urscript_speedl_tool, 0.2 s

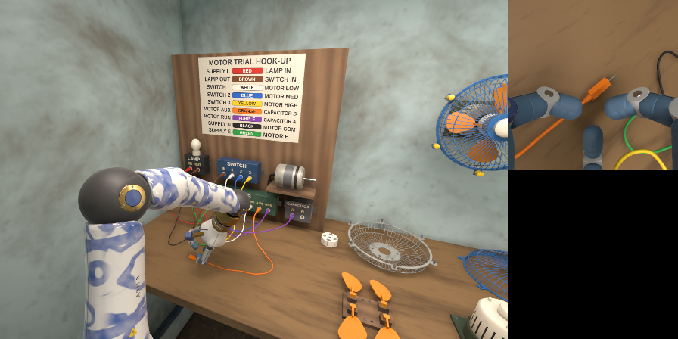R -171 505 614, -52 83 19, -8 -27 96, 22, tips 0 -19 132, 16 10 132, -16 9 132. Base. Camera 547, 1 33 94, 100 -2 0

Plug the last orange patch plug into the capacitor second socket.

speedl(in_tool([-0.003, 0.016, 0.078, -0.02, 0.03, 0.05]), a=5)
rq_move(216)
set_thumb([0.000, 0.000, 0.000])
set_index([0.000, 0.000, 0.000])
set_middle([0.000, 0.000, 0.000])
set_base([0.000, 0.000, 0.00])
